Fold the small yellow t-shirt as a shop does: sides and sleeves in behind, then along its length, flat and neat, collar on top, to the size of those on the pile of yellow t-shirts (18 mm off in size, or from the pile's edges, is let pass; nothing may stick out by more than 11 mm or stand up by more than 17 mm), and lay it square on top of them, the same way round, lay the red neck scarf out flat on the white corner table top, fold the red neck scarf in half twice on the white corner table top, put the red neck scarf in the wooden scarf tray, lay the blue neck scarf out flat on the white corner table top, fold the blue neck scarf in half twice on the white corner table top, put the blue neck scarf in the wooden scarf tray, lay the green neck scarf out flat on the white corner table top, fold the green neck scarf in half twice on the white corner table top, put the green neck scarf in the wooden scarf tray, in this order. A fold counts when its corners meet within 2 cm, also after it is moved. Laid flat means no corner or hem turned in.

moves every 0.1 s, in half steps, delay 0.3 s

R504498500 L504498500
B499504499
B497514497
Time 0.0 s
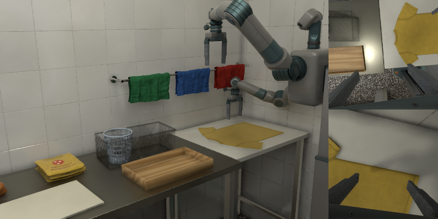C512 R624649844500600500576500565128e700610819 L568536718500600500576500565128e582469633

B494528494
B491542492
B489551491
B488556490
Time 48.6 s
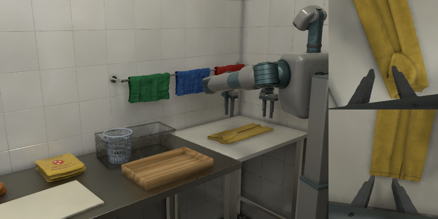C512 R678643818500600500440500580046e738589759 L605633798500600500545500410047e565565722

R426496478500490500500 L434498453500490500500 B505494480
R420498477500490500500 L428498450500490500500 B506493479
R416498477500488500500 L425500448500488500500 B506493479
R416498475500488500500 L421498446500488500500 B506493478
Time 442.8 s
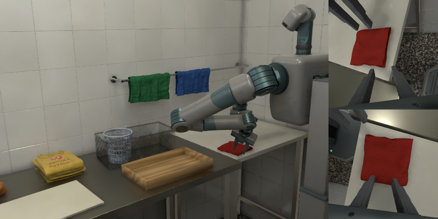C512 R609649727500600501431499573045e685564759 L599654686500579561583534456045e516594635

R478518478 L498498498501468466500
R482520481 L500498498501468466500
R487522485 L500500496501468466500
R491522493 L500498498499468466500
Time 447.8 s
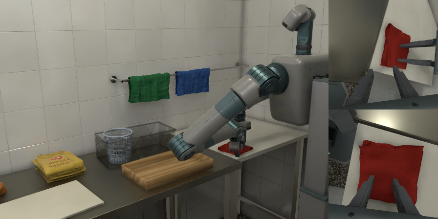C512 R606664720500600501431500573048e679574755 L598655685526571566526429566051e516609585

R492498499
hold
hold
hold
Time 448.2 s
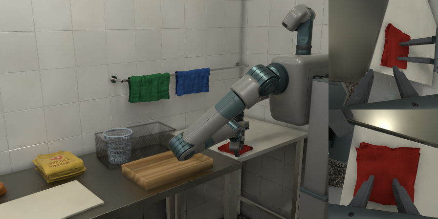C512 R603664721500600501431500573048e678574755 L598655685526571566526429566051e516609585

R502490500
R502482500
R502470500
R502466498
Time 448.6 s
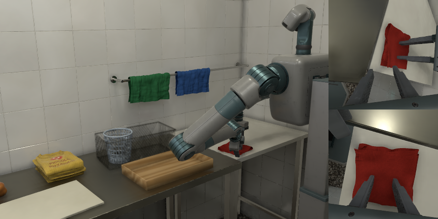C512 R603664721500600501431500573048e677574755 L598655685526571566526429566051e516609585

R502466498
R504470498
R504478500
hold
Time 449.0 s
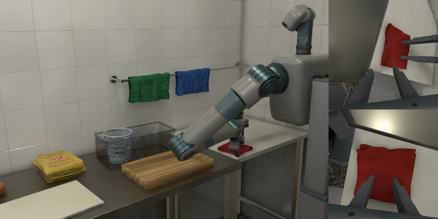C512 R602660721500600501431499573048e677572755 L598655685526571566526429566051e516609585

hold
hold
R502498498
hold
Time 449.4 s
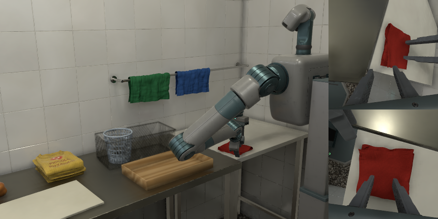C512 R603656721500600501431500573048e677570756 L598655685526571566526429566051e516609585

R500502498
R500512498
R500522500
R500530500
R498532500
R500530498
R500526498
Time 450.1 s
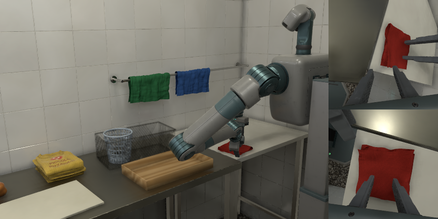C512 R602658721500600501431500573048e677571756 L598655685526571566526429566051e516609585

R502520500
R502512500
R502506500
hold
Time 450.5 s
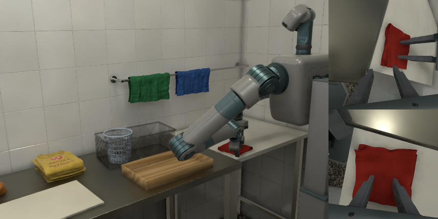C512 R602663721500600500431500573048e677574755 L598655685526571566526429566051e516609585

hold
R504500498
R506500498
R510500495
R514500495
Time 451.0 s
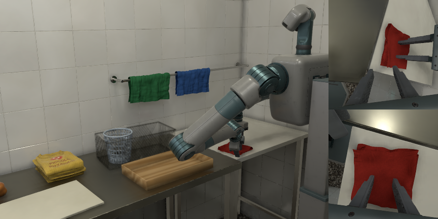C512 R602665721500600501431500573049e677575754 L598655685526571566526429566051e516609585

R515500493
R517500493
R516500495
R516500495
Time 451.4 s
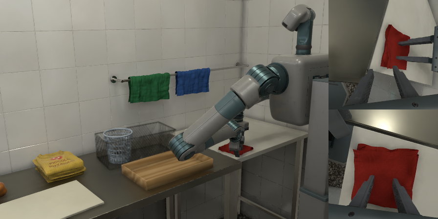C512 R603665720500600501431500573048e677575754 L598655685526571566526429566051e516609585

hold
R508500497
hold
hold
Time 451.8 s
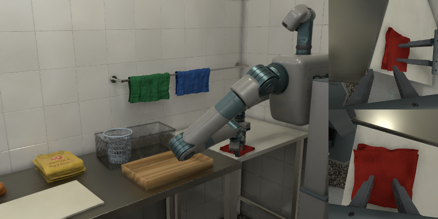C512 R605665719500600501431500573048e679576755 L598655685526571566526429566051e516609585

R504492500e498490502 L506500499500498500496e501500508
R504484500 L510500499500496500491
R502474500 L514500499500492500500
R502468498 L518502497500490500494
R502466498 L520502496500488500500
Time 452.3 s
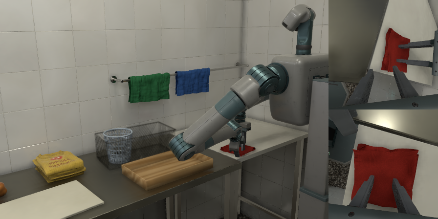C512 R606665719500600501431500573048e679575755 L598655685526571566525429566050e516609585

R502470498 L522504496500488502495
R502478500 L522504496500488500500
L520502498500488500497
L518502498500490500500
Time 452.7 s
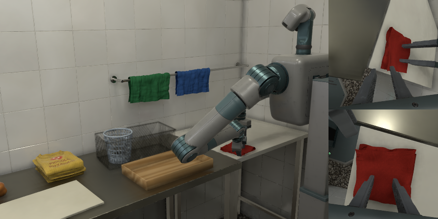C512 R606661719500600501431500573048e679572756 L600655685523571567522429567036e519613586

L514500499500492500500
L512500497
hold
hold
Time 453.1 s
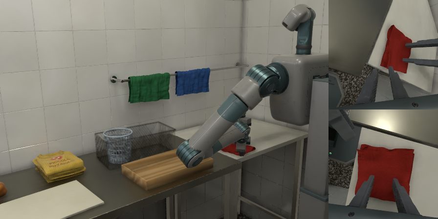C512 R606658719500600501431500573048e680571756 L603656685519571568518429568028e525618586

hold
L506502503
L511506509
L515510517
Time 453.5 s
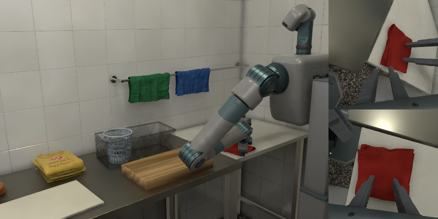C512 R606658719500600501431500573048e680571756 L604656684517571569516429569028e527620586

L516510523500500502497
L516510529e515514535
L517510531e513512537
L515508533e511510537
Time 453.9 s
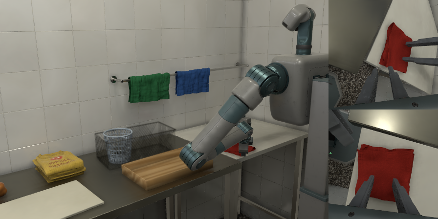C512 R606658719500600501431500573048e680571756 L606657686517571569516429569028e528621588

L513506531e511508533
L512502527e508506529
L508502521e506504526
L505496516e502502520
